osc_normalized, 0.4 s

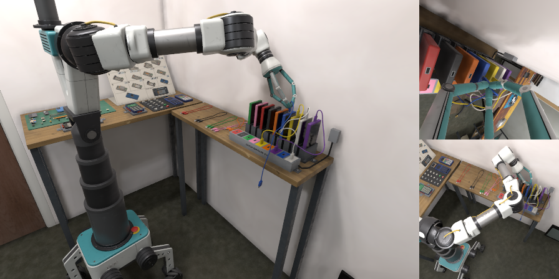R 648 -461 1042, -4 -67 -74, -12 -73 67, 0, tips 0 -7 199, 4 3 199, -6 3 200. Base. Camera -181 -922 1358, 58 66 -47, 75 -66 0

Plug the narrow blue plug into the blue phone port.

[0.002, -0.004, 0.000, 0.000, 0.000, 0.000, 1.00, 0.000, 0.020, -0.010, -0.031, -0.014, -0.013, 0.026, -0.012, -0.011, 0.000, 0.000, 0.000]
